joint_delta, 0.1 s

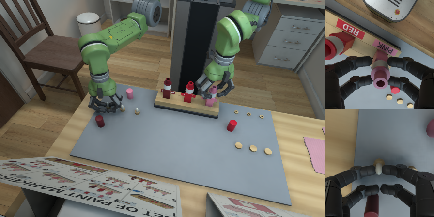R joints 15 9 2 85 146 111 23, 487 -298 759, 8 2 -100, -27 96 -1, 7, tips 18 -12 130, 18 10 131, -18 8 129, -18 -9 129. L joints -21 -18 30 97 126 140 84, 381 85 838, 0 0 -100, -46 89 0, 22, tips 18 19 131, 18 -19 131, -18 -19 131, -18 19 131. Torso joints 754. Base. Camera 913 -11 1326, -65 -11 -76, -21 98 4

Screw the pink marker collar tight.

R500500500500500500500496t500501499i500498500m500500500r500500500 L502527451531488518800499t500500500i500499500m500499500r500500500 B500500500
